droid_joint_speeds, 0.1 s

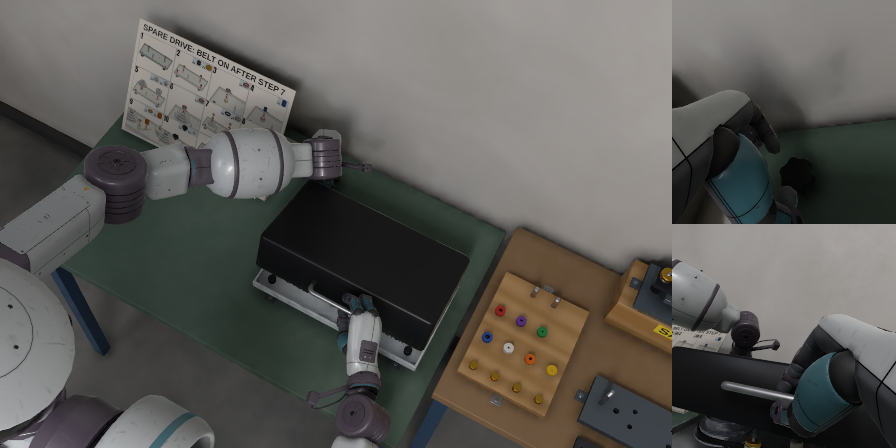R joints -11 31 3 118 89 -18 -34, 548 -241 965, 59 57 -58, 70 0 71, 0, tips 21 43 153, 24 73 155, 9 54 93. L joints 76 5 -91 47 37 -67 87, 892 -13 848, 0 0 -100, -87 -50 1, 29, tips 24 -24 133, 24 -92 135, 9 -54 93. Torso joints 565. Base. Camera -101 -485 2537, 45 20 -87, 48 -88 5

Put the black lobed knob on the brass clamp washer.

[0.01, 0.00, 0.00, -0.01, 0.01, 0.00, 0.00, 1.00, 0.000, 0.000, 0.000, 0.000, 0.000, 0.000, 0.000, 0.000, 0.000, -0.03, -0.34, 0.08, -0.57, -0.02, -0.25, 0.41, 0.76, 0.000, 0.000, 0.000, 0.000, 0.000, 0.000, 0.000, 0.000, 0.000, -0.001, 0.000, 0.000, 0.00]
